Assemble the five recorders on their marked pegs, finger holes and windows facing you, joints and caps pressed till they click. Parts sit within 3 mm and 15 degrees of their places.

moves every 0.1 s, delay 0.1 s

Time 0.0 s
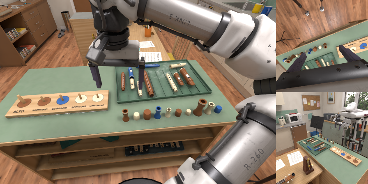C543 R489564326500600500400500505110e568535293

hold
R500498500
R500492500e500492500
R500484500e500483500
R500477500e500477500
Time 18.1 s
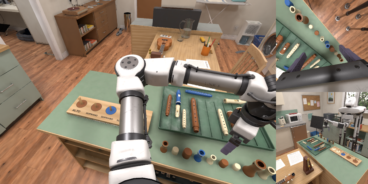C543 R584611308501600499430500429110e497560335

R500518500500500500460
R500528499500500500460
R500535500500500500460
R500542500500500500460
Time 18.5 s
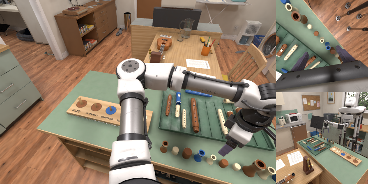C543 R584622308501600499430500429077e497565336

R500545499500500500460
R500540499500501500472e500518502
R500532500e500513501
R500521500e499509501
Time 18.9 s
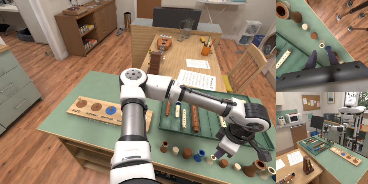C543 R584639308501600499429500429035e498574337

R500513500
R500506500
hold
R500500500
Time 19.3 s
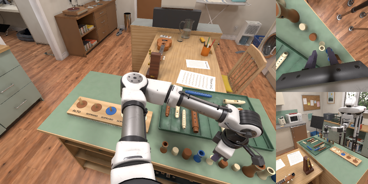C543 R584644308501600499429500429035e498576337

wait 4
R500492500
R500485500500503500500
R500488500500511500500
R499496500500519500500
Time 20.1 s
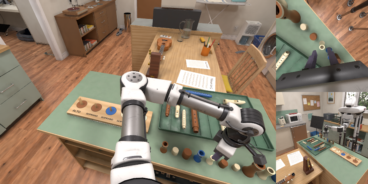C543 R584640308501600500427500432035e498575337

R500499501500525500500
R500499500500528500500e500499500
R500499500500530500500
R500499500500530500500
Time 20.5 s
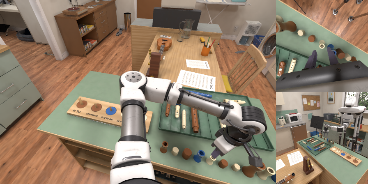C543 R584639308501600500407501463035e497575337

R500499500500529500500e499497500
R500499500500529500500
R500500500500530500500
R500500500500530500500
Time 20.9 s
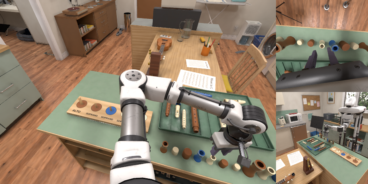C543 R584638308501600499400501506035e497574337

R500501500500529500500e500499500
R500501500500529500500
R500501500500529500500
R500501500500529500500
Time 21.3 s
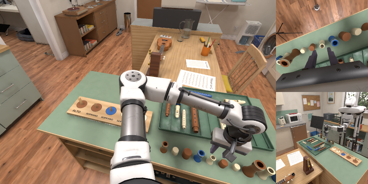C543 R584639308501600499412501548035e497575337

R500500500500530500500e500498500
R500500500500530500500
R500501500500529500500
R500501500500529500500
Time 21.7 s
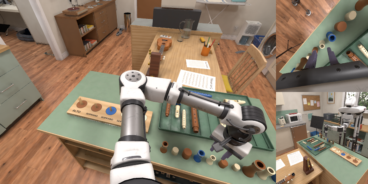C543 R584639308501600499445501584035e497575337

R500501500500529500500e500498500
R500500500500530500500
R500500500501530500500
R500500500501529500500
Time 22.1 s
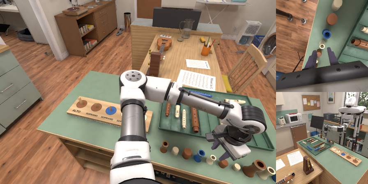C543 R584639308501600499481501598035e497574337

R500501500500529500500
R500501500500529500500e500499500
R500501500500530500500
R500500500500530500500
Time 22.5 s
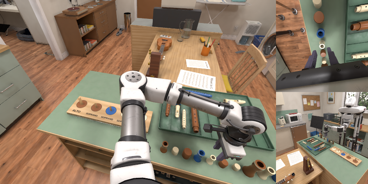C543 R584640308501600500529500596035e497575337

R500501500500529500500e500499500
R500500501500529500500
R500500500500529500500
R500501500500529500500
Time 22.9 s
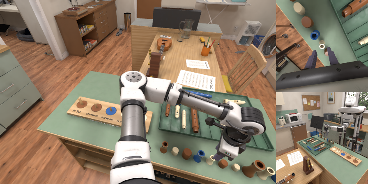C543 R584640308501600499562500578035e497575337

R500501500500530500500e500499500
R500501500500530500500
R500500500500529500500
R500500500500529500500
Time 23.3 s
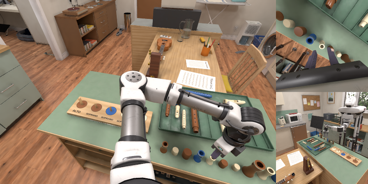C543 R584640308501600499592499539035e497576337

R500501500500530500500e500498500
R500501500500530500500
R500500500500529500500
R500500500500529500500
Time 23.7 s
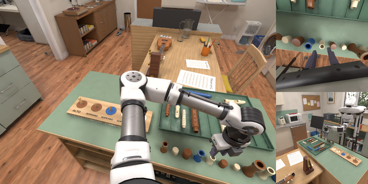C543 R584640308501600499600499502035e498575337

R500501500500529500500e500498500
R500501500500529500500
R500501500500530500500
R500500500500530500500
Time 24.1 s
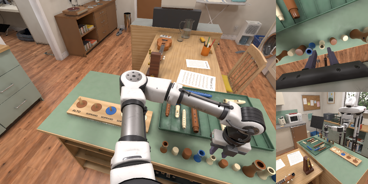C543 R584640308501600499592499460035e498575337

R500501500500529500500e500497500
R500501500500529500500
R500501500500530500500
R500500500500530499500
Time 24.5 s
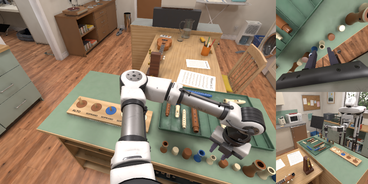C543 R584640308501600499566499425035e498574337

R500501500500529500500
R500501500500529500500e500497500
R500501500500529500500
R500501500500529500500
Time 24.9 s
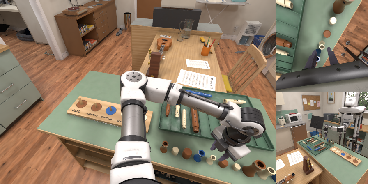C543 R584641308501600499523499403035e497574337

R500501500500525500500
R500501500500519500500
R500503500500511500500
R500505500500505500500
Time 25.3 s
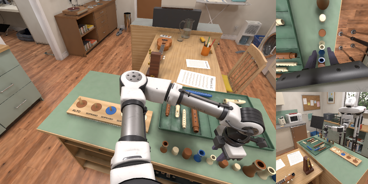C543 R584641308501600499495499400035e498575337

R500505500
hold
hold
hold
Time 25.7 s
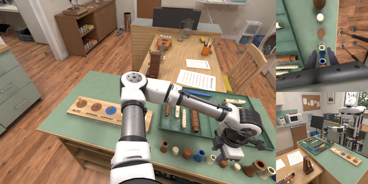C543 R584643308501600499493499400035e498576337

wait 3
R500505500
R500511500e500502501
R500516500
R500518500
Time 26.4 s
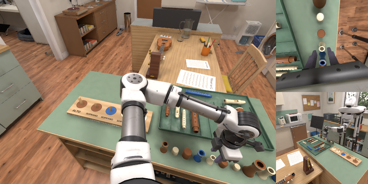C543 R584648308501600499493499400035e498578337

R500518500
R500516500
R500512500
R500508500
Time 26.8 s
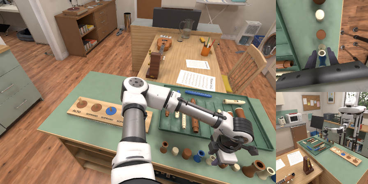C543 R584655308501600499493499400035e498582337

R500504500
hold
hold
R500500500500501500465
hold
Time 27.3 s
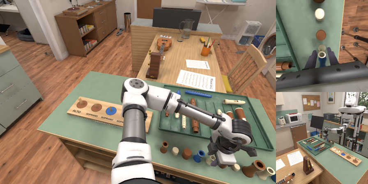C543 R584656308501600499492500400035e498583337

hold
hold
hold
hold
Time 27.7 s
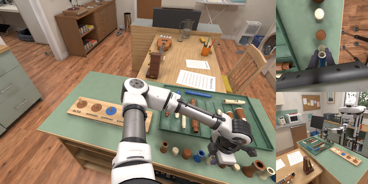C543 R584656308501600499492500400021e498583337

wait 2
R500491500
R500480500500499500500
R499469500500494500500e498483501
R498462501500488500500
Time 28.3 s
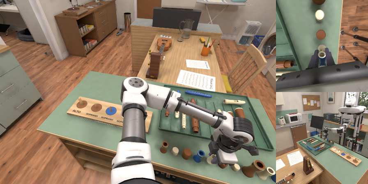C543 R584650308501600499494499400021e498579337

R497460503500480500500
R494462505500474500500e492478498
R490467507500471500500
R487471509500471500500
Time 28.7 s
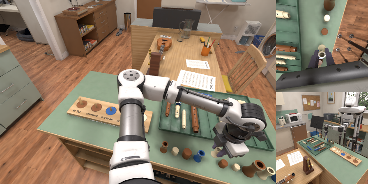C543 R582633310501600500525500403021e494569336

R484477511500471500500
R483481513500471500500e479486495
R482485514499471500500e478486494
R482487515500471500500
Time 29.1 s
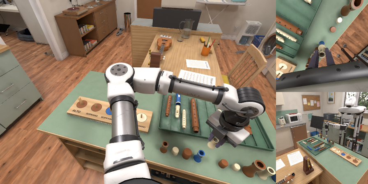C543 R575623315502600500563499423021e484564334

R481490515500471500500
R481492514500471501500
R481494514500471501500e479491492
R481496514500471500500e479491491
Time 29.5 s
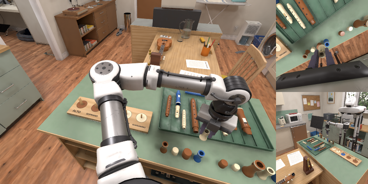C543 R567620321501600500590499456021e475561331

R481497514500471500500e479493491
R482497514500471500500e480493491
R482498514500471500500e482495491
R482498514500471500500e482496491
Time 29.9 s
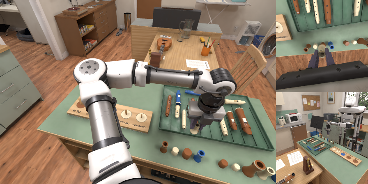C543 R558618328501600500600499504021e466558327

R482498513500471500500e483494490
R482499513500471500500e484493490
R482499513500471500500e485494490
R482498514500471500500e485495490
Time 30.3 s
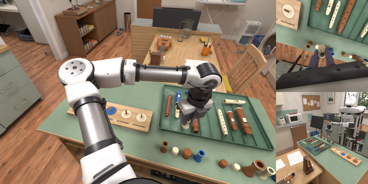C543 R551617333501600500591499541021e459556323

R482498514500471500500e487495490
R483498513500472500500e487491489
R483499513500472500500
R482499513500471500500
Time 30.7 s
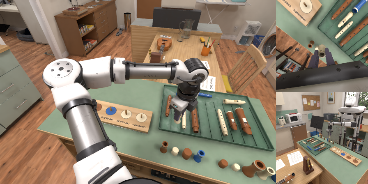C543 R543616338501600500567499575021e453553318

R482498513500471500500
R482498514500471500500e491492490
R482498514500471500500e490491489
R482499514500471500500e492492490
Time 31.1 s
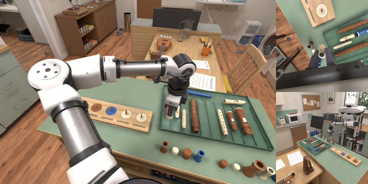C543 R534616345502600500524499597021e449551314

R481499514500471500500e492493490
R481499514500471500500e493494491
R481499514500471500500e492498492
R480500515500471500500e490510495
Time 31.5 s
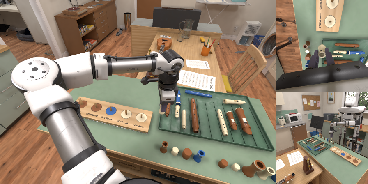C543 R527615350501600501486500599021e445548310

R479501516500471500500e491512496
R479503516500471500500
R479505516500471500500
R479508516500471500500
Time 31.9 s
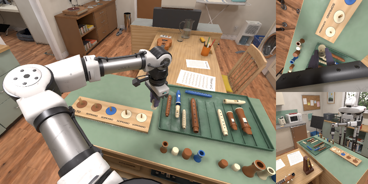C543 R518616357501600500445500584021e441552307

R478513516500471500500e495500495
R480518515500471500500e496501496
R483525513500471500500e497505499
R487531510500472500500
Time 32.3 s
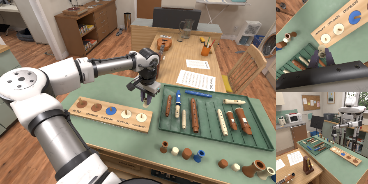C543 R509622363501600500415501553021e439553306

R492532506500477500500
R497530502500484500500
R500522500500491500500
R501514500
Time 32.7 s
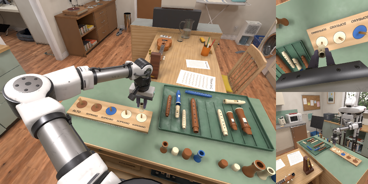C543 R506636365501600500403501525021e439559307

R500507500
R500503500e502497501
Re501496500
hold
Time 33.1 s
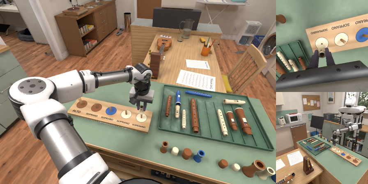C543 R506639365501600500403501524021e439559308

hold
hold
hold
R500501500500501501500
R500503499
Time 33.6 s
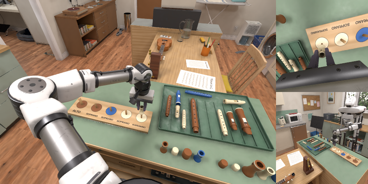C543 R506639365501600500403501525021e439559308

R500504499
R500505499
R500507500
R500508500
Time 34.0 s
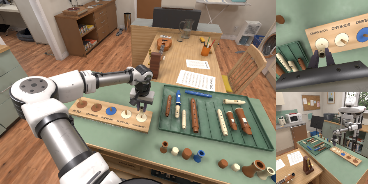C543 R506641365501600500403500525021e439560308

R500508500
R500508500
hold
R500502500
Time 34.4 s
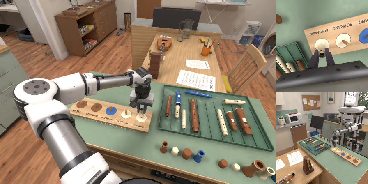C543 R506644365500600500403500525021e439562309

hold
hold
R500505500
R500510500
R500512500
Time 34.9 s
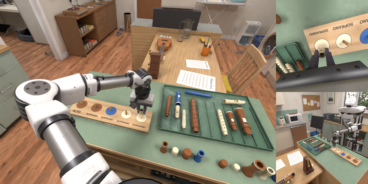C543 R506646365501600500403500525021e439563309

R500511500
R500508500
R500505500
hold
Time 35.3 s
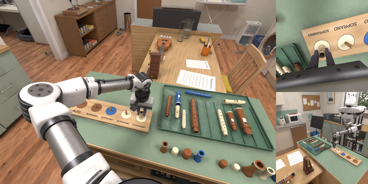C543 R506650365501600500403500525021e439565310

hold
R500500500500501500520
hold
R500500500500500500500
hold
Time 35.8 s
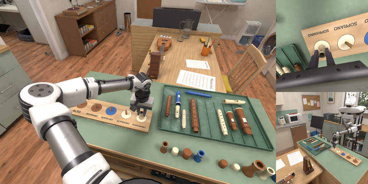C543 R506650365501600500403500526035e439566310

hold
hold
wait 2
R500492500e501491499
R501482499500500500497
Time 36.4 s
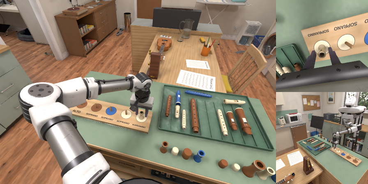C543 R506649365501600500403500525041e439564309

R507474495
R514471488
R524474480
R532480473e509484504
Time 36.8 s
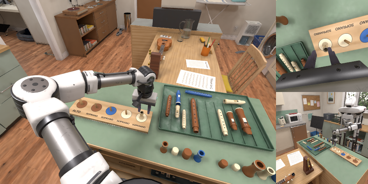C543 R512637360501600500403500525038e440558309

R537486469e513486508
R539490467e516489511
R539493467e518492513
R539496467e521494515
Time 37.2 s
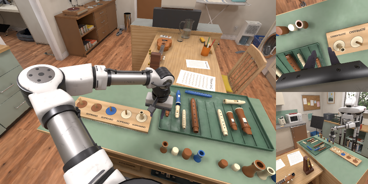C543 R529633347500600500403500525038e447553313

R539497468e523495516
R539496468e526494517
R538496467e529495517
R539497467e531494517
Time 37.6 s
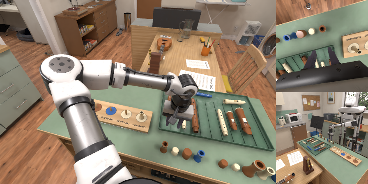C543 R546631333501600500403500525038e458550320

R539498467
R539499467
R539503468
R537508470500499499500
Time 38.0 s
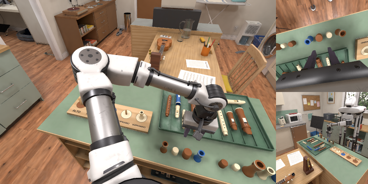C543 R563631319500600500403500525038e475549328

R527515477e534505511
R517520485e524507508
R508518493e514507505
R503512498
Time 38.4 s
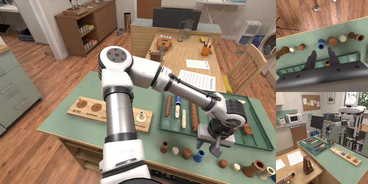C543 R571638312501600500403501525038e487552332

R500506501
hold
R499501500
hold
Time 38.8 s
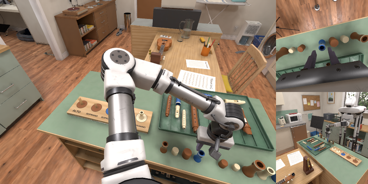C543 R571640312501600500403501524038e487553332

hold
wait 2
R500505500
R500510500
R500516500
